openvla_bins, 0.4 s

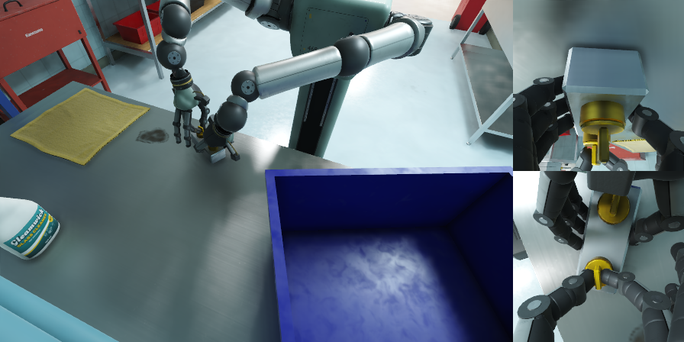R -185 -143 833, 17 71 68, -57 63 -52, 1, tips 0 -11 144, 23 78 145, 0 8 146, -23 78 145. L -153 -86 843, -40 22 89, -77 44 -45, 48, tips 0 35 144, 23 -32 146, 0 -31 146, -23 -31 146. Camera 634, 4 -63 -77

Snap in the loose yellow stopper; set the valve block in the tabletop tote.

129 126 125 128 128 128 0 128 128 128 128 128 128 128 128 128 128 128 128 129 128 128 128 128 128 68 128 128 128 128 128 128 128 128 128 128 128 128
